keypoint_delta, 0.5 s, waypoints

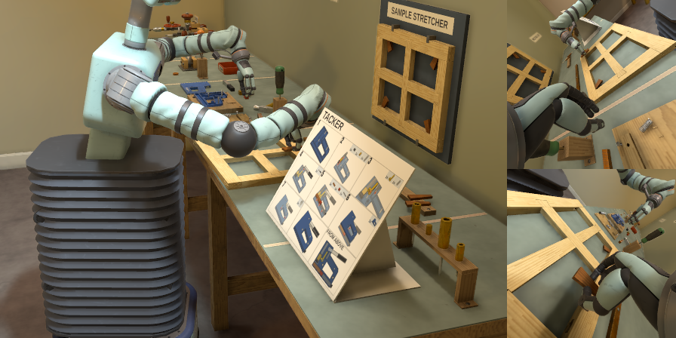R 116 640 1734, -1 100 1, -40 -1 92, 7, tips 15 25 91, 15 52 92, 5 37 57. L -27 570 2120, 0 100 0, -52 1 85, 13, tips 13 -26 105, 18 -52 105, 4 -52 105. Base. Camera 693, 0 37 93, 100 0 0

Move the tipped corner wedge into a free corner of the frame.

R539488526493501509500500502t500501499i500498499m500500500 L500500501503501495498501503t499500500i500500500m500500500 B500500500
